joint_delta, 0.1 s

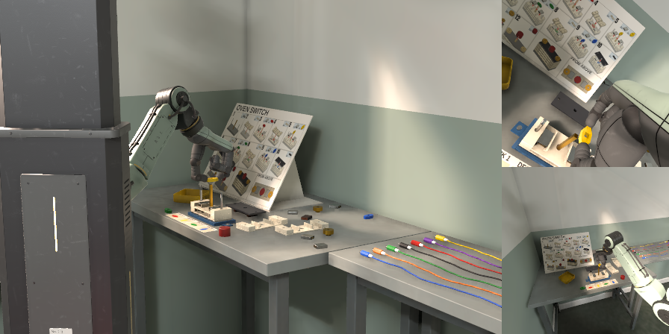R joints 28 -1 134 -15 -99 19, 440 -233 106, 0 0 -100, 59 -81 0, 16, tips 22 31 129, 23 80 130, 8 53 78, -14 51 70. Torso joints 622. Base. Camera -1642 -491 545, 98 7 -19, 7 -100 0

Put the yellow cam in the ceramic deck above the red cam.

R476497488476513523497t500501499i501496499m500500500r500500500
